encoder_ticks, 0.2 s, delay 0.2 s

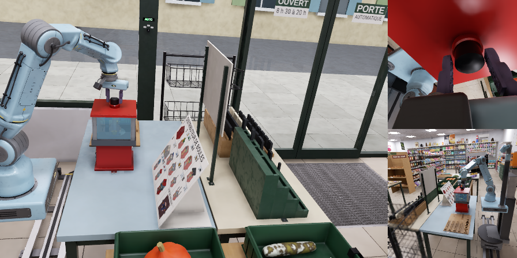R joints 13 18 59 105 -39 78 -44, 411 239 1105, 0 0 -100, 96 -28 0, 43. Torso joints 504. Base. Camera 422 -1161 1625, 23 88 -42, 97 -22 9
2192,2257,2716,3242,1606,2937,1545,43,504,0,0,2048

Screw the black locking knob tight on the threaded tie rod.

2292,2289,2830,3255,1549,2957,1025,43,504,0,0,2048
